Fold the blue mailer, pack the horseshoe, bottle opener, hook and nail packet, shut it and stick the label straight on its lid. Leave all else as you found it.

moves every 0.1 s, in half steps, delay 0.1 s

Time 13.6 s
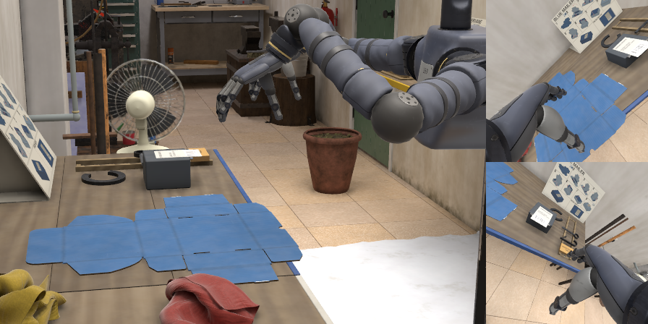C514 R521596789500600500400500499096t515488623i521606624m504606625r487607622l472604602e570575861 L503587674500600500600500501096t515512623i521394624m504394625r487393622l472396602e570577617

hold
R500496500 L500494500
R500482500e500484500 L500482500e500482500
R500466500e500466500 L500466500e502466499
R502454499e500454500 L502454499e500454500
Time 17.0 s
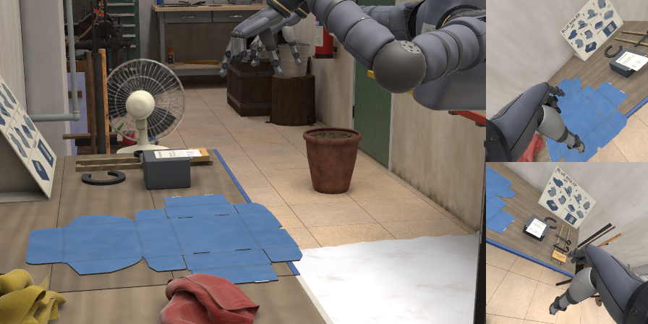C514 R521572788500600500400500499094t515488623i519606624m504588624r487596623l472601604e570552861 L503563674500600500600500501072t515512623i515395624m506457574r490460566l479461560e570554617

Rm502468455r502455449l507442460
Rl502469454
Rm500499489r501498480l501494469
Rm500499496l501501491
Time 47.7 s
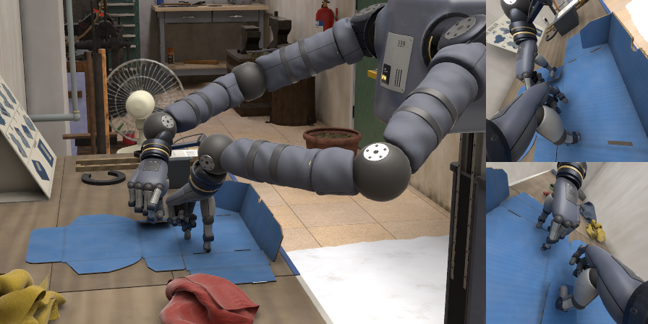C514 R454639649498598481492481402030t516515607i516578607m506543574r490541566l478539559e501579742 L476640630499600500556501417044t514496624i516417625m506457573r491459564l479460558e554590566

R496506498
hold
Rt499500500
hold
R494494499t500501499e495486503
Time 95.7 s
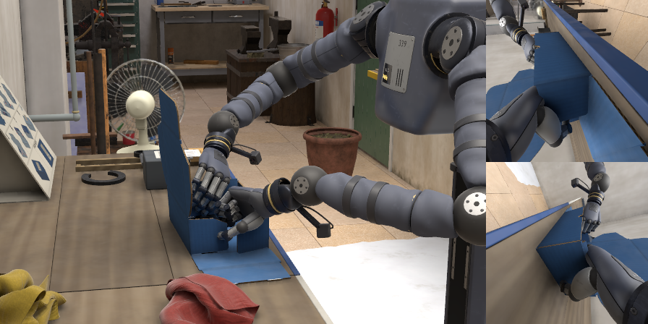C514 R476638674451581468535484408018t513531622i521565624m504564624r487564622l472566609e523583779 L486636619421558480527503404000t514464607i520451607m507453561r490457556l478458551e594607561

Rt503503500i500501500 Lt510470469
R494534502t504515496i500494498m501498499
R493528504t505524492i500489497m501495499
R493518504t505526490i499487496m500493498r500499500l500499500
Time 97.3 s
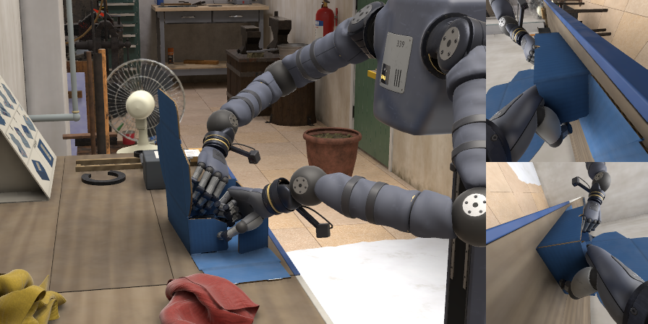C514 R475638675451581469534485407011t514533623i522560624m504560625r488559622l472560609e523583780 L486636620421558480527503404000t514464607i520451607m507454561r490457556l478458551e594607561

Rt507539478i498482492m501491495
hold
Rt507540477i499481492m500490495
hold
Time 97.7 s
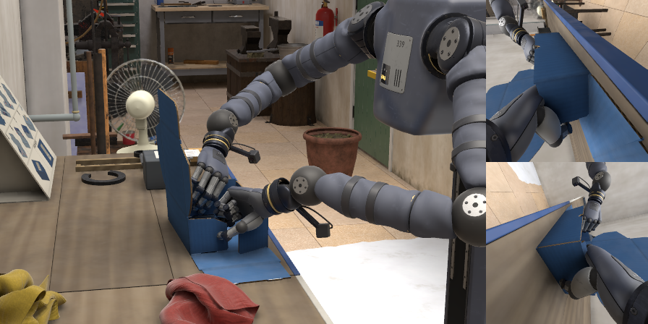C514 R475638675451581469534486407011t514534623i520560624m505559624r488559622l472560609e523583780 L486636620421558480527503404000t514464607i520451607m507454561r490457556l478458551e594607561

Rt507541476i500481491m500490495
Rt507542475i499481491m501490495
hold
Rt508543474i499480491m501490495
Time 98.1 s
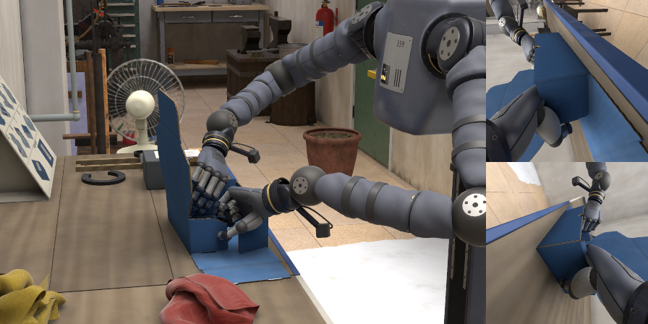C514 R475638676451582469534486407009t514535623i520559624m504559624r488558622l472560609e523583780 L486636620421558480527503404000t514464607i520451607m507454561r490457556l478458551e594607561

Rt508544473i501480491m500489495
R500500500t508544472
Rt508545471
Rt508545470i498480490m501490494
R502498499
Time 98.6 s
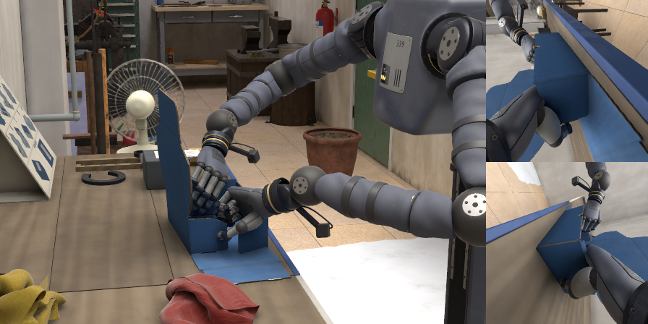C514 R475638676451582469534486407007t514535623i522557624m504558624r488558622l472560609e523583780 L486636620421558480527503404000t514464607i520451607m507454561r490457556l478458551e594607561

hold
hold
hold
R500498500489494502500
R500498500487494502500
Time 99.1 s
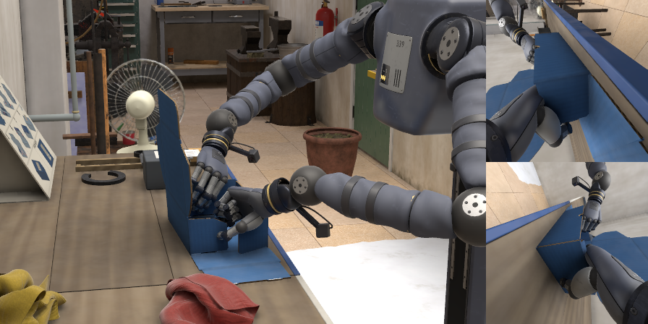C514 R475638676451582469534486407007t514535623i518557623m505558624r488558622l472560609e523583780 L486636620421558480527503404000t514464607i520451607m507454561r490457556l478458551e594607561

R501498502483494499500
R499500503481494500500
R499502503481494500500
R503500501481494500500t508547469i501478489m500486494r500492497l501496499
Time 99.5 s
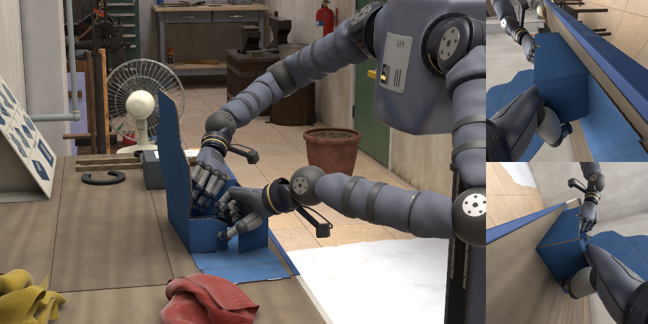C514 R474638676453581465534480408005t514537622i518556623m505557623r488558622l472561609e525583781 L486636620421558480527503404000t514464607i520451607m507454561r490457556l478458551e594607561

R500500500482496502500i501479490
R500500500483496504500
Ri499482491
R500502500i498483491r501492497l500495499
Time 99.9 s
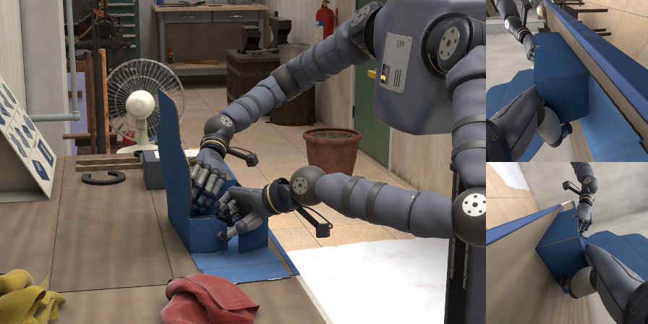C514 R475638676455579459533473410003t514536623i522554623m506555624r487558622l473562609e527586781 L486636620421558480527503404000t514464607i520451607m507454561r490457556l478458551e594607561

Rt508548468
Ri501481490
Rt508545471i501482491m499489494
R499502498494496506500t506540478i501487494m498491495r501493497l500495499e508508502
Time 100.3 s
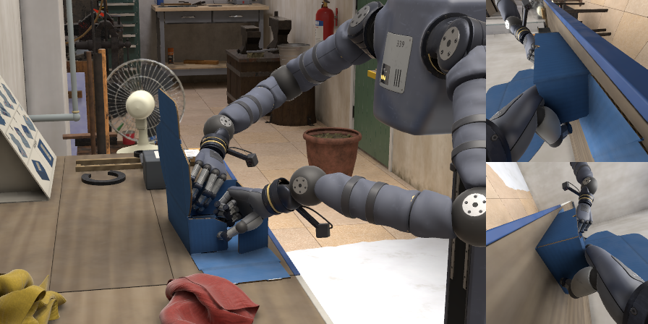C514 R475638676455579459534473410003t514536623i520554623m506555624r487558622l473562610e527586781 L486636620421558480527503404000t514464607i520451607m507454561r490457556l478458551e594607561

R499504498498494508500t504533484i499492497m498493496r501494498
R499506498503494508500t503526489i498497498m499495497r501495498
R496508498508494509500t501519494i500499500m500497499r500496498l500496499
R496512498507496510500t501515495i501500500m500497499
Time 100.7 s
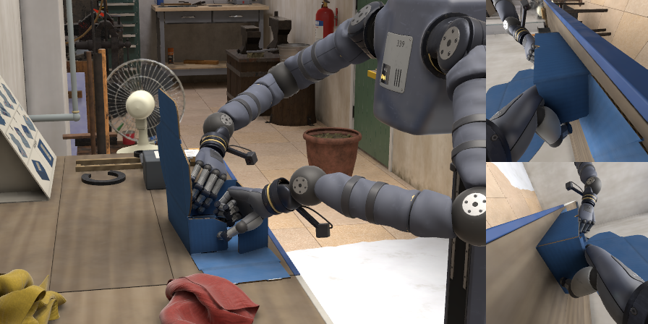C514 R475638676454581463536478409004t514537623i521556624m504556624r488558622l472561609e525584781 L486636620421558480527503404000t514464607i520451607m507454561r490457556l478458551e594607561

R496518498504498509500t500512496m500497499r500497499
R496524498502498506500t499510497i500499500l500498500
R496532498t501509497i499498499m500498499l500499500
R496538498e504512495
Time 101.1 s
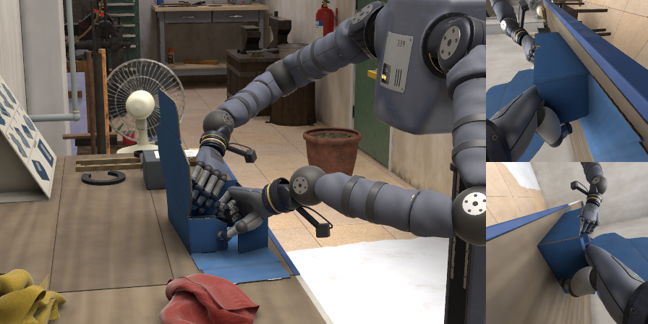C514 R474638676453581466537483409005t514537624i522557625m504557625r487557622l472560609e523583780 L486636620421558479527503404000t514464607i520451607m507454561r490457556l478458551e594607561

R496544498t502508497l500499500
R494548499t502508498i500499500
R494554499m500499500
Rt502508498
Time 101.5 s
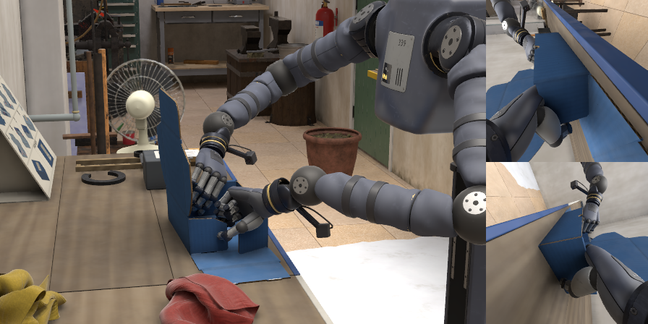C514 R474639676454581465537482409006t513535623i521557624m504557624r487557622l473559610e523583780 L486636620421558480527503404000t514464607i520451607m507454561r490457556l478458551e593606561

R496552501l500498500
hold
Rt503508498
Rl500498499
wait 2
Rt501504499r500499500l500499500 L494516499t506482487i502510494m500501501
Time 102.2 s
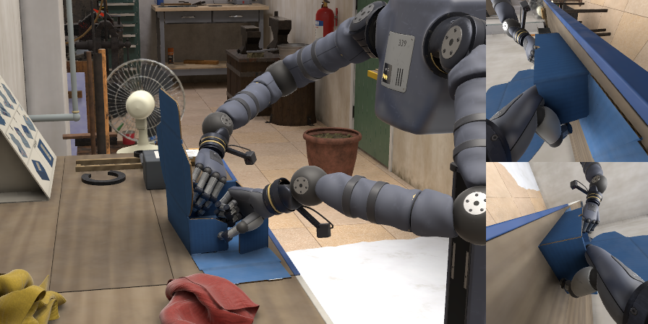C514 R474639676454582465537482409006t513535624i521557624m504557625r487557622l472559609e523583779 L486636620421558479528503404000t514464607i520451607m507454561r490457556l478458551e594607561

R498552501t501500500i500499500m500499500r500499500l500500501 L494514502t500499500i500501500m500500501
Rt500498500i500502500m500502500r500502500l500502500 L493512507t500502500i500499501
Rt500497500i500503500m500503500r500503500l500503500 L490510511t500503500i499497501
Rt500497500i500505500m500505500r500505500l500504500 L489506512t501503499i499496501
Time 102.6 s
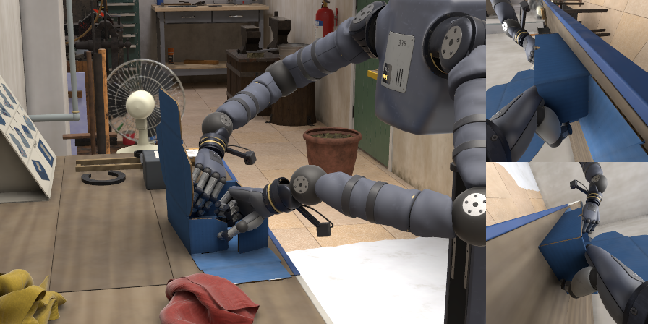C514 R474639676455582465537481409009t513533624i521557624m504557625r487558622l472560610e523583779 L486636620422559479528503404000t513466608i519451608m507453561r490457556l478458551e593607562

Rt501492500i500509500m500510500r500511500l499511500 L490504511t502507499i499488500m500500502r500501502l500501501
Rt502484500i500517501m500517500r500516499l500517499 L489500509500500500500t502515498i498482499m500504506r500502506l501502505
Rt502478500i500523501m500523500r500521500l499521500 L490496507501500497500t501519503i497476499m499503510r500501504l500502503
Rt501474500i500527500m500525500r500524500l498524497 L491480501505500490500t500514503m499501506r500503504l501502506
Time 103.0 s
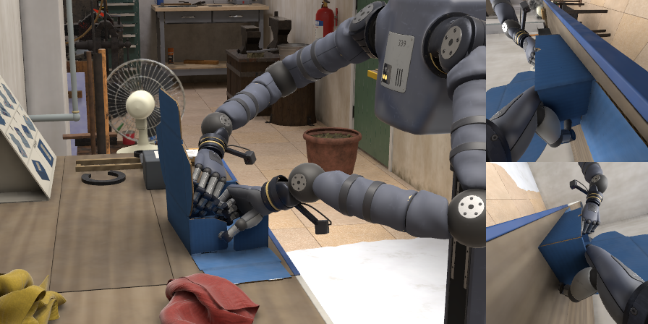C514 R475639676456582465537481409034t514522624i521571625m504571625r487571622l472574610e523583779 L485636623422559479528503404017t515477606i518436608m507456565r490459559l478459554e592608563

R498548504i500519500m500519500r500518500l501517497 L494468494508500480500t500507503m499500506r500501505
R497538502t502484500r500512499 L496460486511500476500t501500500m500500504l501501504
R498524501t504487499l502503499 L499460484511500473500t501496497
R499510498t505490499 L501464480511500473500m500500502r500500502l500500501
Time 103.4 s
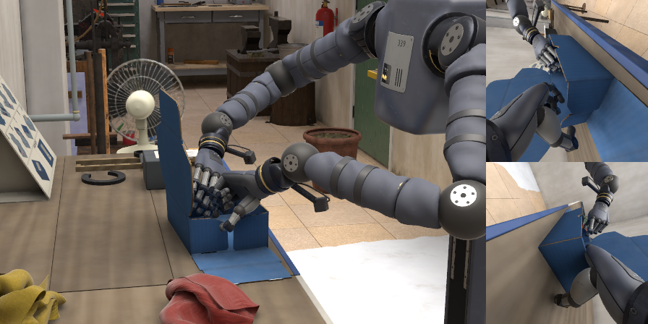C514 R474639676455582465537482409077t512502624i521594625m503594625r487593622l472595607e523583779 L486629621431570483528505404033t515487609i516422607m506457573r490460564l479461559e587603559

R501496497t505493499 L507470474511500473500t500498498
R503476498t504496500 L516478463511500473500r500500501
R506456501499502503500t501502501 L526488452511502473500
R508446502505504492500t499505501 L532494446513502472500e520466472
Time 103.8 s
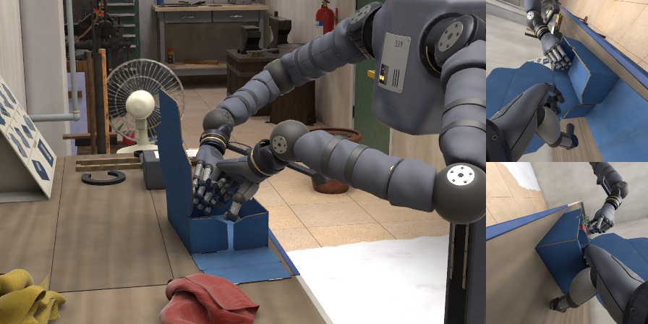C514 R475636675453581465538483409086t517493623i521594625m503594625r487595621l472596607e523582780 L489623615446583490529507405030t516484607i516422607m506456574r490460566l479461559e584595553

R510448501510506482500t498506501 L532498446513500472500
R510450501514510474500 L530502447513500472500
R510452501516512470500 L529502445511500473500
R511456495517512467500 L526506449511500473500
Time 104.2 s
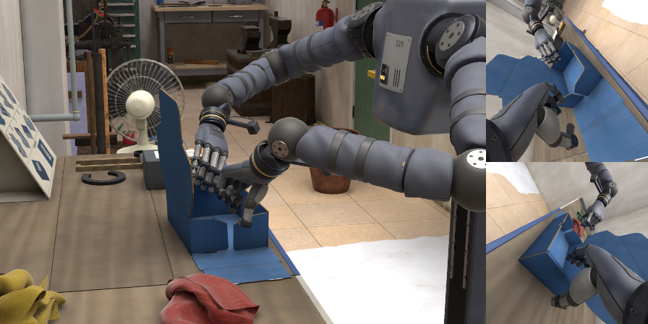C514 R477625676464590474530485406080t515499625i521594625m503594625r487595621l472596607e520575781 L496623603464593498530510405030t516484607i516422607m506456574r490460566l479461559e588588547

R511460488515514469500e467474476 L524512453511500476500
R512472471513520472500 L519522456511500476500
R513486454512524475500 L516530459511500476500
R513494444514528477500 L510538465509500477500
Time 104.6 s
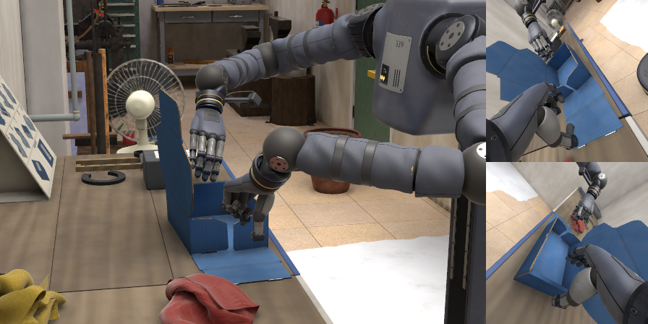C514 R481617672482598487515490402080t515499625i521594625m503594625r487595621l472596607e513570776 L502626594481598506532512406030t516484607i516422607m506456574r490460566l479461559e591585545

R512498442512530478500 L506544470507500481500
R513506446510526482500 L505540478506500484500
R511520455509522485500 L505528485505500490500
R507554471505516490500 L502514492501500494500
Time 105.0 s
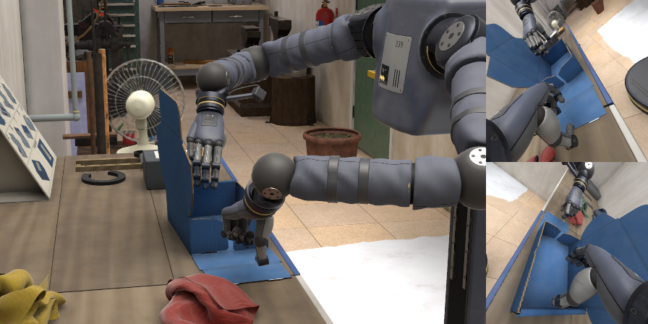C514 R484618661496600498495498400080t515499625i521594625m503594625r487595621l472596607e506571764 L503634588494599511534513407030t516484607i516422607m506456574r490460566l479461559e589587546

R503584486501508494500
R502588496
R502574499500500500500
R501560502e506518494
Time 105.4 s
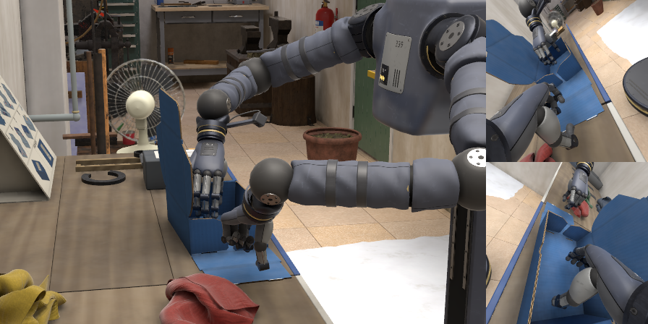C514 R484634658500600500489500401080t515499625i521594625m503594625r487595621l472596607e506578759 L504636587496599511534512407030t516484607i516422607m506456574r490460566l479461559e588587547

R500546500
R500534500
R502532503
R502534506t500502500m500503501
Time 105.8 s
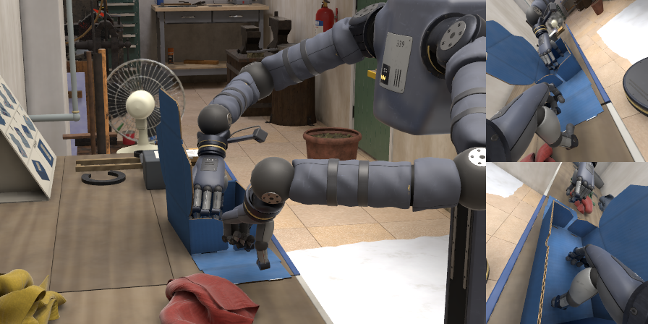C514 R484640657499600499489499401080t515498624i521594625m504592624r487595621l472596607e507581757 L504635587495599511534512407030t516484607i516422607m506456574r490460566l479461559e588587547

Rt500503500
R500534507m501505501 L494504499
Rt500504501
Rt500505501m500506502
Rm500507502
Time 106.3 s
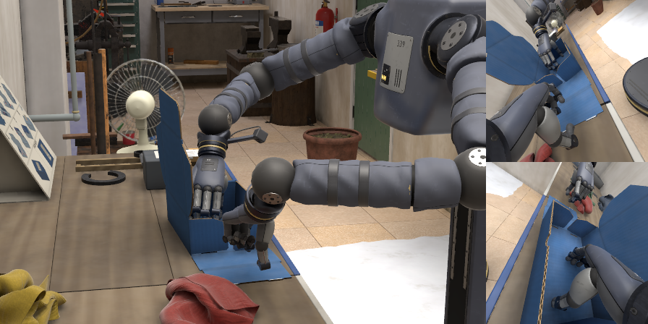C514 R484640657499600499489499401080t515497624i521594625m504591624r487595621l472596607e507581757 L504635587495599511534512407030t516484607i516422607m506456574r490460566l479461559e588587547

Rt500506501 L496500501
Rm500508502
hold
Rt499507501m500509502
hold
Rt499507501m500510502
Rt499508501m499510502 L494512499
L494528499
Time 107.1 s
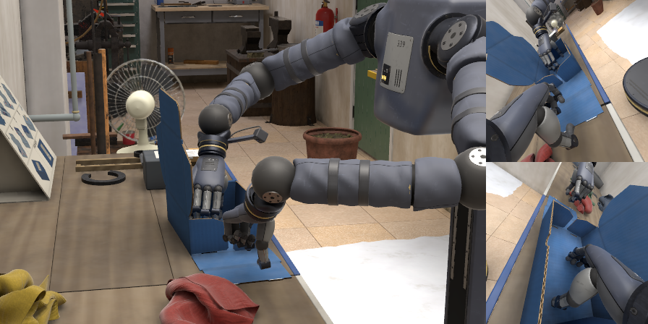C514 R484640657499600499489499401080t515498624i521594625m505592625r487595621l472596607e507581757 L504635588495599511534512407030t516484607i516422607m506456574r490460566l479461559e588587547

Rm499511501 L493542500
Rt499508501 L493544500502498499500
Rm499511501 L494536502
Rm499512501 L494524502
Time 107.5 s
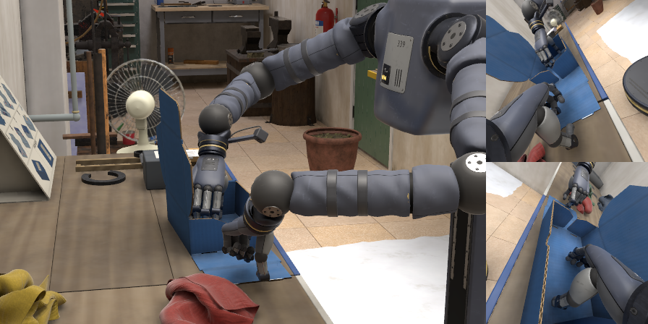C514 R484640658499600499489499401080t515499624i521594625m504592625r487595621l472596607e507581757 L504642588495599512534513407030t516484607i516422607m506456574r490460566l479461559e588590549

Rt499508501 L493514504
L493508507
Rm499512501 L492506510
L492506513
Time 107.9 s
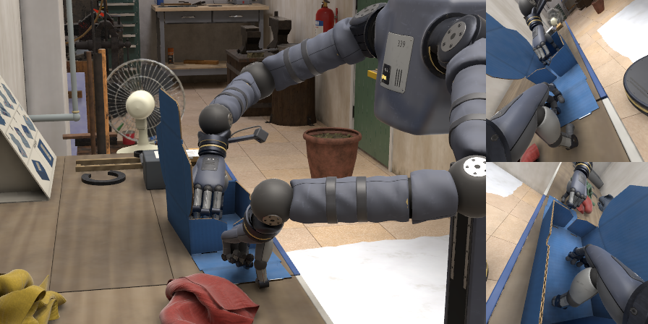C514 R484640658499600499489499401079t515499624i521594625m504593625r487595621l472596607e507581757 L504644589495599512535513407030t516484607i516422607m506456574r490460566l479461559e587591550

Rt499508501m499513501 L492504510
L493504507t501500500
L494502506
L494496506
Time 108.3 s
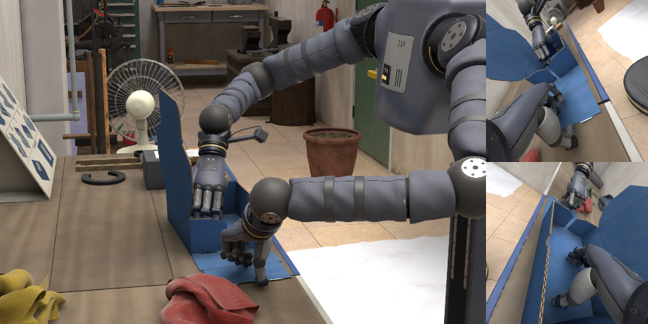C514 R484640658499600499489499401079t515499624i521594625m504593625r487595621l472596607e507581758 L503644590495599511535512407031t516485607i516422607m506456574r490460566l479461559e587592550

Rm499514501 L494492506
L493488504t501498499
L494484506t501497499
Rt499509500m499515500 L492480510
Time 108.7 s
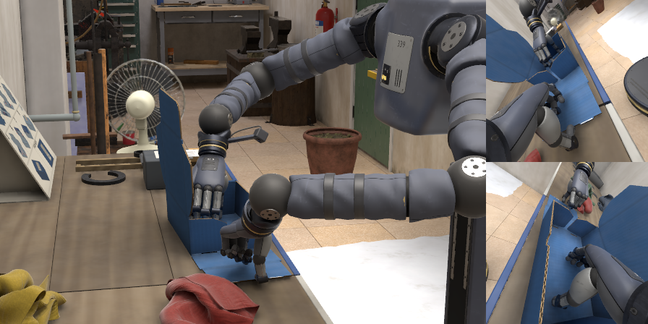C514 R484640658499600499489499401079t515499625i521594625m504593625r487595621l472596607e507581758 L503642591495599511534512407032t516486608i516422607m506456574r490460566l479461559e587591550

L491476515t501496498
L489470524
L488466532t500495497e486488497
Rm498516501 L484466544
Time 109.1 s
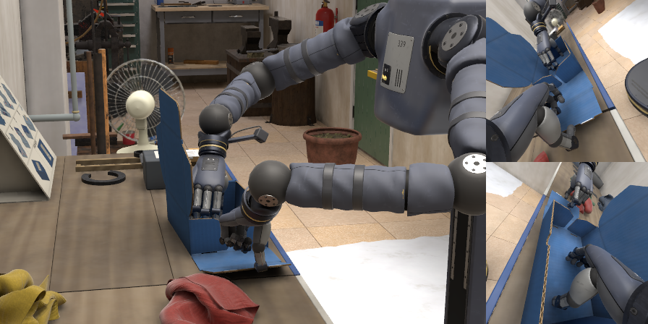C514 R484640658499600499489499401080t515499624i521594625m504593625r487595621l472596607e507581758 L502637592495599511535512407032t516486608i516422607m506456574r490460566l479461559e586590549

L482474550t500494497
Rt499510501m499513501 L483484547
L487500535t500495498
Rm500509500 L489512519
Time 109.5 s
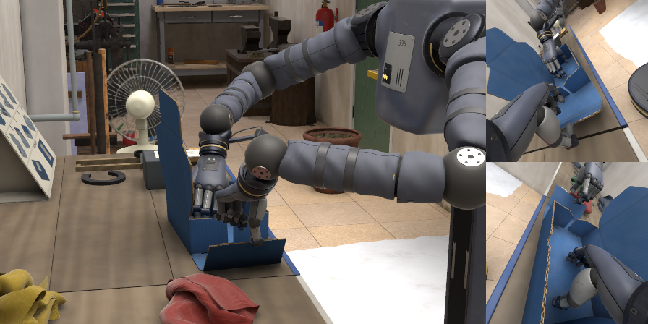C514 R485640658498600498489498401082t514499624i521594625m503599626r487595621l472596607e507581758 L501628599495599511535512407028t516482606i516422607m506456574r490460566l479461559e583587549

Rm500506500 L493516507t500501500
Rt500510502m500503501
Rt500508501i500499500m501505500 Lt500503501
Rt501513501i500495500m501498500 L495518503t500504501
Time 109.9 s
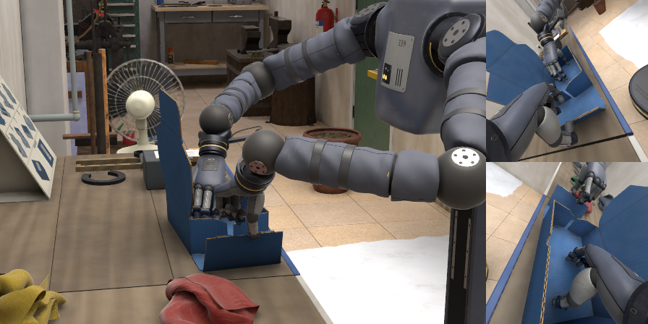C514 R484640658499600499489499401084t514499624i521594625m503603625r487595621l472596607e507581757 L500627601495599511535512407025t516479605i516422607m506456574r490460566l479461559e582588549

Rt501524500i500489501m501493501 Lt500505501
Rt502540497i499481501m501488501 Lt500504501
Rt502541496i499481500 Lt500504501
Rt502532497i500485500
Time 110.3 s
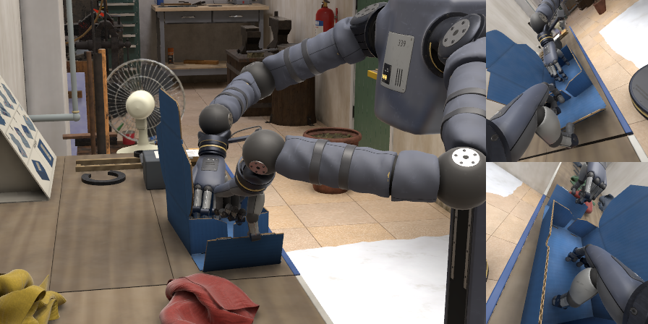C514 R484640657499600499489499401078t514502625i521590626m504601625r487595621l472596607e507581757 L500627601495599511535512407029t516483606i516422607m506456574r490460566l479461559e582588549

Rt502514499i500495500m500493500
Rt501495501i501501500m500496499 Lt500501500
Rt500483503i501506501m500499500 Lt499500500
Rt499480503i501508501m500501500 Lt499499500
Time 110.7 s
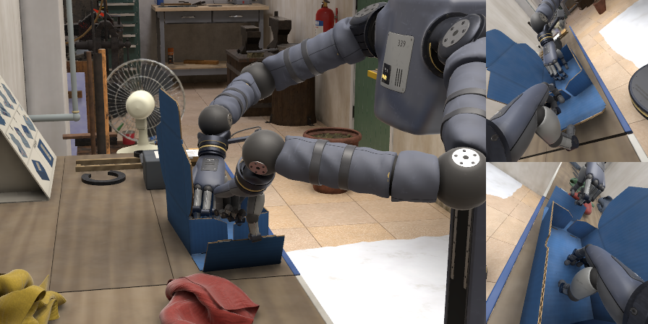C514 R484640657499600497489497401040t516530622i520581626m504590625r487595621l472596607e507581757 L500628600495599510535512407032t516486607i516422607m506456574r490460566l479461559e582588549

Rt499477502i500509500m500503500
Rt499476502i501511500 L494512506t500498499
Rt499477502m500502500 L494500502507502500500t500497499
Rt500483501i500498499m500494500r500492500l500494502 L498492489511502502500
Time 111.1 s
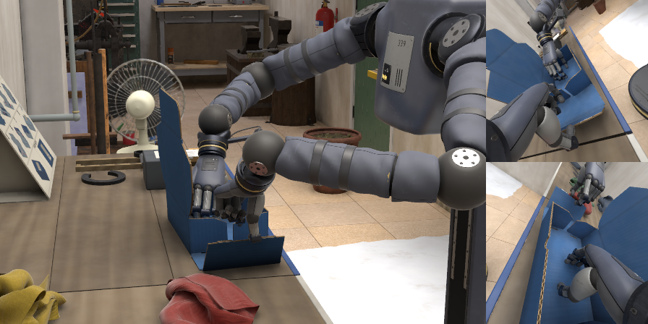C514 R484640657499600498489498401052t515522623i521588626m504592625r487595621l472596607e507581757 L500628600495599511535512407032t516486607i516422607m506456574r490460566l479461559e582588549

Rt500475500i500503499m500502500r501500500l499500500 L505504468518500505500
Rt499471499i500504499r500501500l500501499 L511522452522500507500
Rt499467499m499504501 L513542451520500508500
Rt499465497i500502500m499504500r500502500 L508554461516500506500t500501500
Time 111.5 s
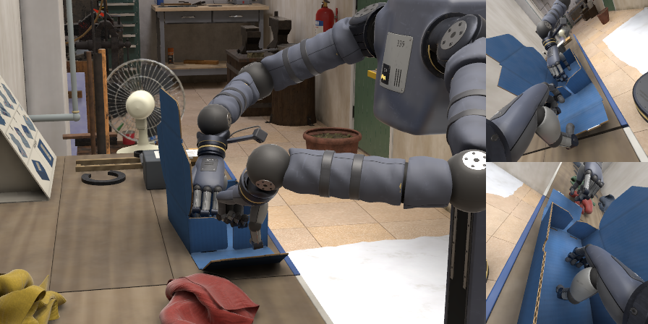C514 R484640656499600499489499401059t516518624i521592625m504592625r488593621l472594607e506581756 L501629595492597522533524409029t516483607i516422607m506456574r490460566l479461559e587589548

Rt500473495l500499501 L502564475
L499558491
Rt500497499i500498501m500501502 L494534509
Rt500503501i500496501l500501500 L490514521
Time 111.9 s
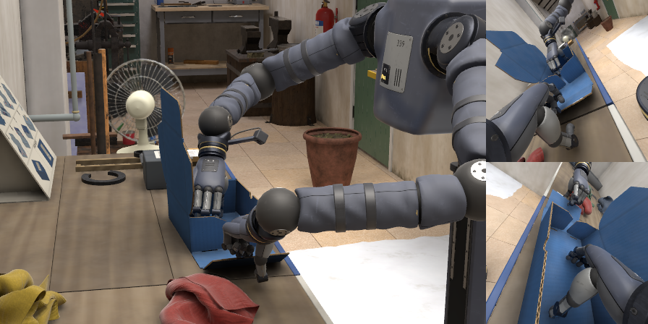C514 R484641657499600497489496401096t515483621i521597625m504596623r488595621l472595607e507582758 L503640590489595529533531411030t516484607i516422607m506456574r490460566l479461559e590593550

Rt500507502m499500503 L486504530
Rt500510502m499500503 L486490530
Rt500512502i499495500m499499503 L487460528
Rt500514502m499498503 L486436526496498498500e490476485
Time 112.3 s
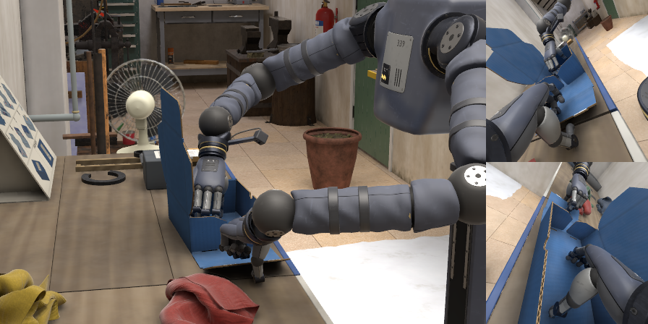C514 R484641657499600496489496401096t515485621i521596625m504596624r488595621l473594607e508582758 L501641595489595529532531411030t516484607i516422607m506456574r490460566l479461559e588595552

Rt500515502i499497501 L485430531e483472485
Rm499497503 L481436541495500496500
Ri500501500m499496502 L477440549495500496500
Rt500508501i501502499m499496502 L476446554493498497500
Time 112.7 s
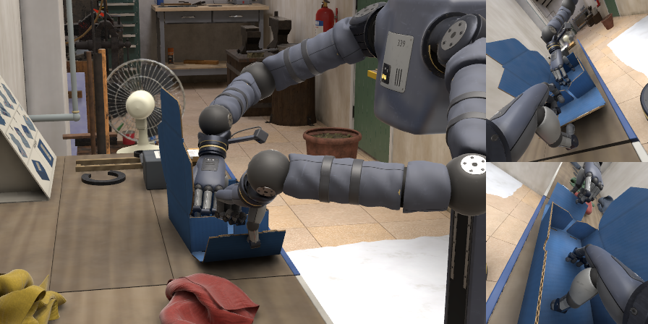C514 R484640657499600498489498401084t515495623i520592626m504597625r488595621l473594607e507581758 L499626602490596526534528410030t516484607i516422607m506456574r490460566l479461559e585590550

Rt500507501m499496502 L475454560493498497500
Rt500507501m499496502 L473462565493500497500t500499500
Rt500508501i500501500 L469470570492500495500
L471480565493498497500
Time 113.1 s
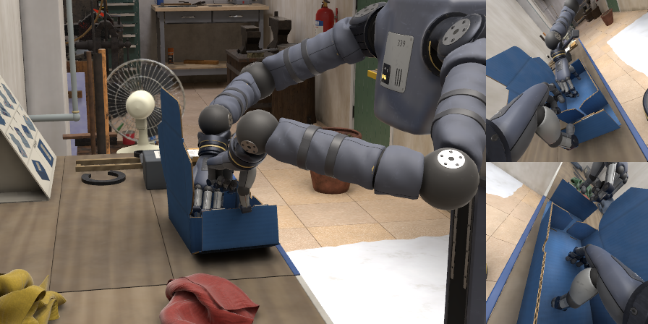C514 R484640657499600498489498401082t515497624i521593625m504595626r488595621l473594607e507581757 L495616615492597521535522409030t516484607i516422607m506456574r490460566l479461559e575588552

Rt500509501m499496501 L483492535
Rt500509501 L494502509
Rt500510501
R496502498500500500500 L494502499
